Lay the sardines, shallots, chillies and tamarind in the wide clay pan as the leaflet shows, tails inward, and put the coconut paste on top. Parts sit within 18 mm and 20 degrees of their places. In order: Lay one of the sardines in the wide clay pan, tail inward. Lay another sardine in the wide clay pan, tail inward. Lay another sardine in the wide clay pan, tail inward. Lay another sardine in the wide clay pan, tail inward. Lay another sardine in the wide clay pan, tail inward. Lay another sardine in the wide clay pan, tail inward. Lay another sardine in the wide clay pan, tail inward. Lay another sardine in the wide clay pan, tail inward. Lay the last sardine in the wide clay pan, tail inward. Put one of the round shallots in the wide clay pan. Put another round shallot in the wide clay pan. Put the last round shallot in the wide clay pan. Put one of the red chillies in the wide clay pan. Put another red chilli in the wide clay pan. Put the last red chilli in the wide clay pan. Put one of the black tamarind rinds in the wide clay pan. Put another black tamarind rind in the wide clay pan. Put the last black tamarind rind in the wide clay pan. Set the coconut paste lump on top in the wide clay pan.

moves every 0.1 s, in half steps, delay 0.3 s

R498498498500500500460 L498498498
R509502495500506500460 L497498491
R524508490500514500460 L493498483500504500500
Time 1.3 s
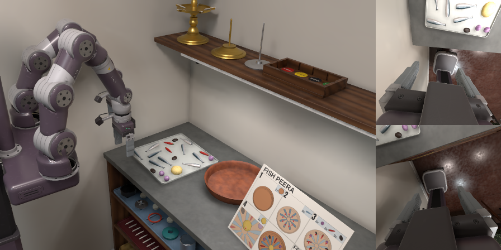C529 R449708573500600500556500417094e422595540 L428720650500600500557500418094e392608624

R548516479500528500470 L487498468500506502500
R574524467500542500500 L479498450500510502500
R590530453500552500500 L475498441500512500500
R596532442500558500500 L471498437500512500500
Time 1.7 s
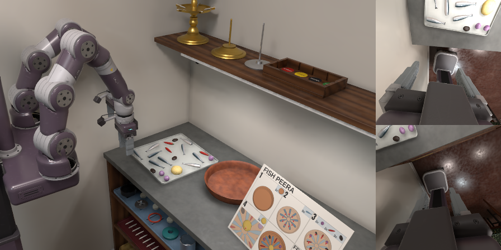C529 R452710571500600500550500414040e424596541 L427720648500600500555500417094e392608624

R596534432500558498500 L467498438498512500500
R593534423498558498500 L465498442498512500500
R586532416498558498500 L464498446500512500500
R579530409498556498500 L464498448500512502500
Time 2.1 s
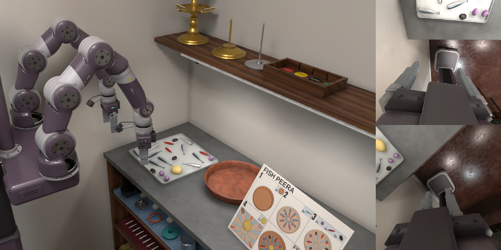C529 R471716562499600501515501401035e436601540 L422720636500600501549501413094e389605618

R572530404498554498500 L463500452498512502500
R564530403498552498500 L464500456498512500500
R552526411498546498500 L467498463500510500500
R540520423498538498500 L470498469500508500500
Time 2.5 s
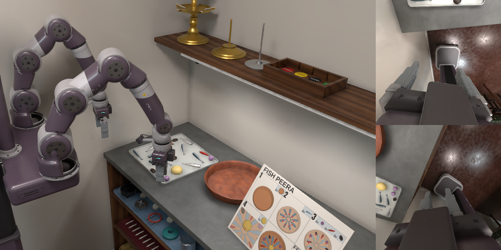C529 R489723544499600501475500403035e450607533 L415720625500600501541501409094e386601612

R527512442498528498500 L477498478
R517508458498518498500 L482500487498504500500
R508504477498510498500 L489500494
hold
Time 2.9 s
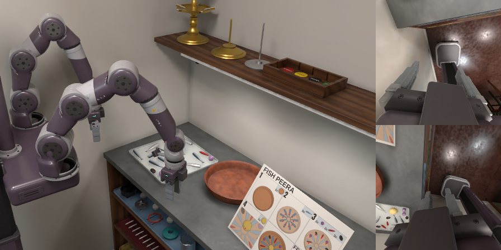C529 R499729527499600501447500415035e459614524 L409720617500600501534500406094e382599607

L496498499
R496498499
hold
hold
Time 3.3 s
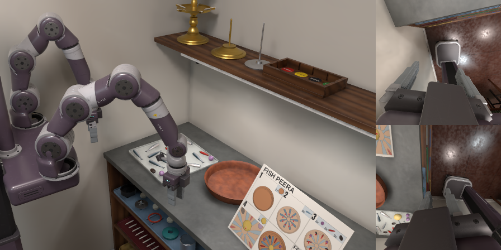C529 R501730523500600501441500419035e461615520 L408720616500600500533500406094e381599606

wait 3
R496496501
L496498499
R496496501
hold
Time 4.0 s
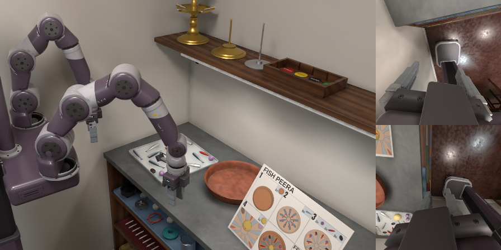C529 R501730522500600500442500419035e461615520 L408720616500600500533500406094e381599606

hold
hold
B500499502
B500498507
B501495515
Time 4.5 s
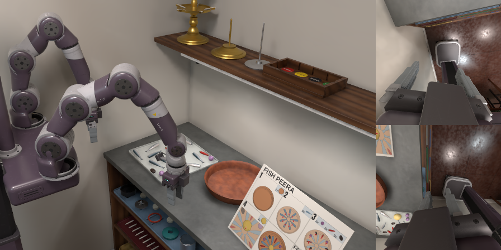C529 R501729523500600500442500419035e460615520 L408720616500600500533500406094e381599606

B502492523
B502490530
B503488537
B503485544
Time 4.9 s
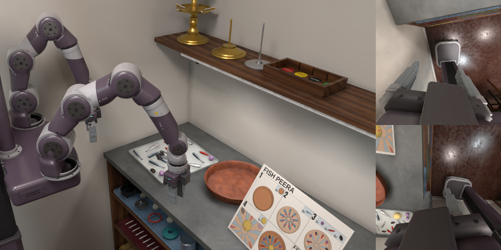C529 R502729526500600500444500417035e462615522 L406720616500600500536500407094e380599606

B504483551
B504481557
B505480563
B505478568
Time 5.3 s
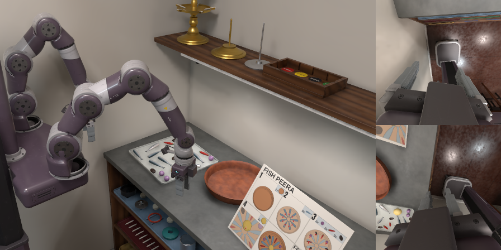C529 R508729538500600500454500411035e468615528 L403720617500600500546500411094e378599604

B506476573
B506474577
B507473581
B507473583
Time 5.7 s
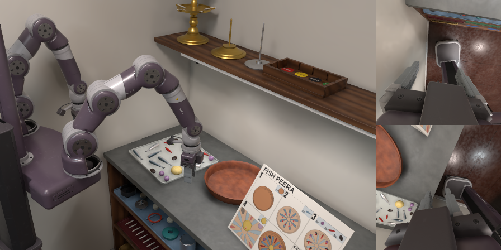C529 R514729558500600500471500404035e476615541 L396720617500600500562500421094e374599600

B508472585
B508472587
B508471588
B507472588
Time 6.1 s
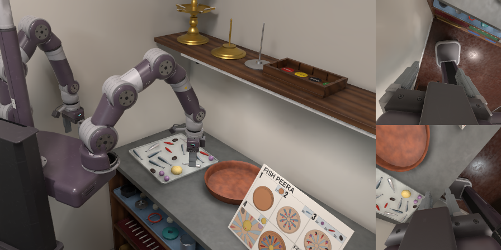C529 R516729586500600500494500400035e483615560 L388720615500600500578500438094e371599594

B507471587
B507472586
B507472585
B507473582
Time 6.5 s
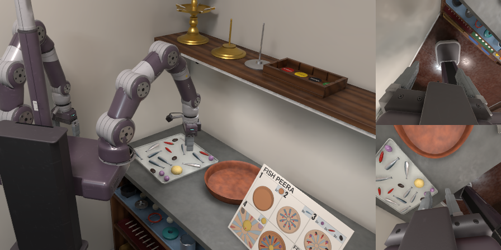C529 R511729615500600500519500402035e486615582 L380720611500600500592500460094e369599587

B507474579
B506476575
B506477570
B505478565
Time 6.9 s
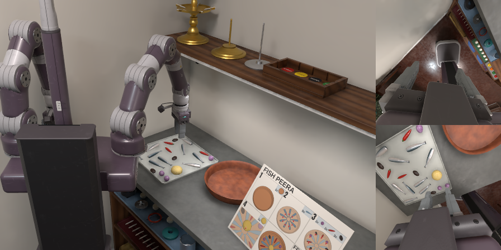C529 R500729641500600500542500409035e483615603 L374720606500600500599500483094e368599579

B505480560
B504483555
B504484548
B503486541
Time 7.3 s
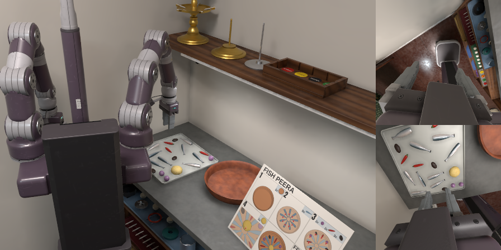C529 R486729660500600500559500420035e477615620 L369720600500600500600500503094e370599573

B502489534
B502492527
B501494519
B501496511
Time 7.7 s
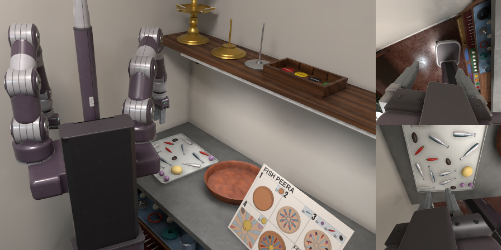C529 R475729671500600500570500428035e471615631 L367720596500600500599500516094e371599569

hold
hold
hold
hold
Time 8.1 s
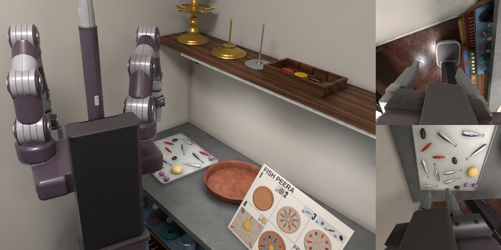C529 R470729675500600500573500432035e467615635 L366720595500600500598500521094e372599567

hold
hold
R500502498 L500502498
R500512498e500514500 L500512498e500514500
R498526498e500528500 L498526498e500528498
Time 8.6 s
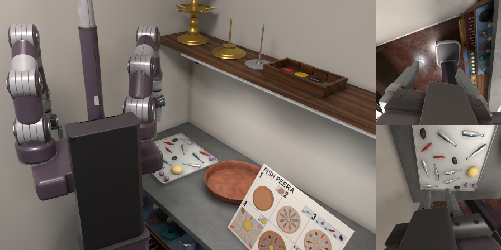C529 R470729675500600500573500432035e467615635 L366720595500600500598500521094e372599567

R498538498e500540500 L499540496e500542500
R498548498e499548504 L499550496e499548508
R501550496e499550504 L501552496e499548508
R501546496e500548502 L500548498e499546504
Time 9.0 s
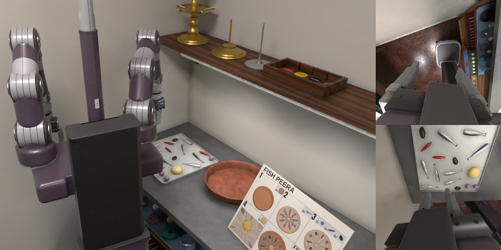C529 R470734675500600500573500432035e467618635 L366724595500600500598500521094e372602567

R501542496e500544500 L500542498e500544500
R498540498e500542500 L498540498e500542498
R498540498e500544500 L498542498e500544500
R500542498e500544500 L500544498e500544500
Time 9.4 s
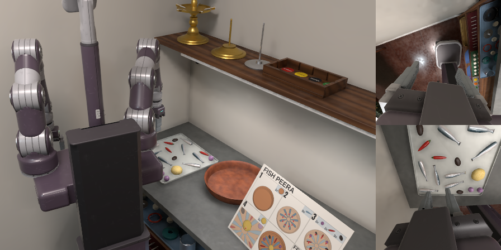C529 R470744675500600500573500432035e467628636 L366735595500600500598500521094e372612569

R500542498e500544500 L500542498e500544498
R500540498e500544500 L500540498e500542498
R499538496e498542498 L498538498e500542498
R499530496e499536494 L499532496e502538490
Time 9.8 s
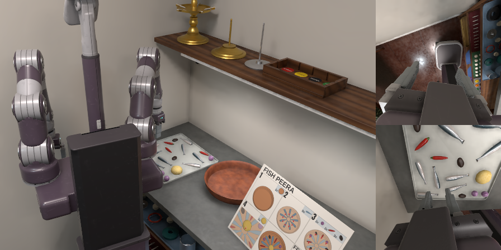C529 R470753675500600500573500432035e467637636 L366744595500600500598500521094e372621569

R498516498e499524494 L499518496e502524490
hold
R500498498 L500500498
hold
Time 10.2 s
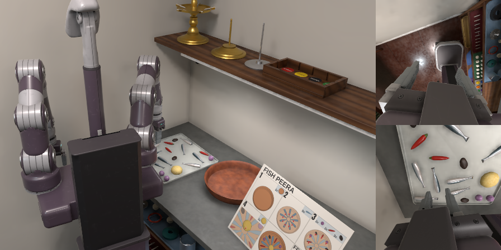C529 R470761675500600500573500432035e467645635 L366751595500600500598500521094e372629568

hold
hold
hold
hold
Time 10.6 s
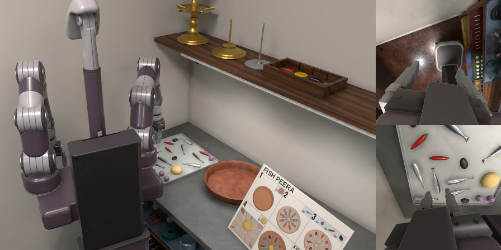C529 R470761675500600500573500432035e467646635 L366752595500600500598500521094e372630567

hold
R492508499
R486518498
R486530498
R490538498500502498500
R494534497
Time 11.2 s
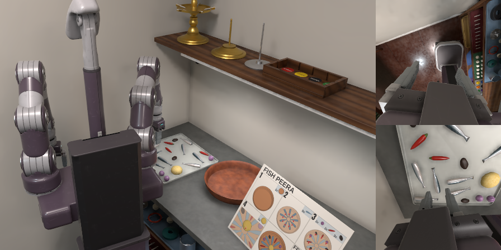C529 R470762675500600500573500432035e467647635 L366752594500600500598500521094e372630567

R498522498
R500510498
hold
hold
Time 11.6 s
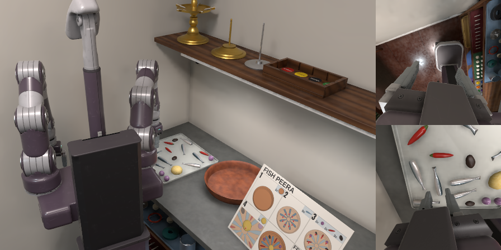C529 R467769675501600500572499431035e466652639 L366752595500600500598500521094e372630567

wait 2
R498510498500500502500
R498524498
R498532498
R498534498
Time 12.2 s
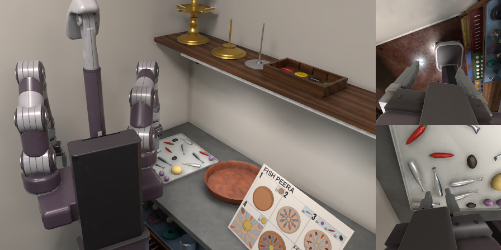C529 R467770675500600500573500431035e466653639 L366752595500600500598500521094e372630567

R498530498
R498524498
R500516498
R500508498
